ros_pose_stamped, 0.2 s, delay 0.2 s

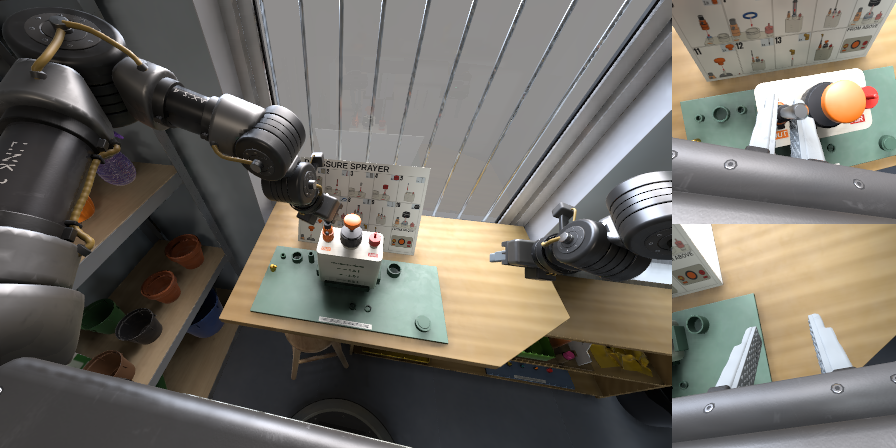R 507 -321 233, 51 1 -86, 1 -100 0, 48. L 545 110 266, 51 -19 -84, -36 -93 -1, 13. Base. Camera 129 14 687, 67 12 -73, 18 -98 0
right_pose: {position: {x: 0.5068, y: -0.3211, z: 0.2329}, orientation: {x: -0.964, y: -0.007, z: -0.267, w: 0.002}}
right_gripper: {position: 0.0477}
left_pose: {position: {x: 0.5447, y: 0.1101, z: 0.2657}, orientation: {x: 0.943, y: -0.175, z: 0.281, w: 0.049}}
left_gripper: {position: 0.0135}
base: {forward: 0.0000, left: 0.0000, turn_left: 0.000}

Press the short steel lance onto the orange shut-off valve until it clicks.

right_pose: {position: {x: 0.5065, y: -0.3210, z: 0.2332}, orientation: {x: -0.964, y: -0.007, z: -0.267, w: 0.002}}
left_pose: {position: {x: 0.5447, y: 0.1100, z: 0.2557}, orientation: {x: 0.942, y: -0.174, z: 0.281, w: 0.049}}
left_gripper: {position: 0.0001}
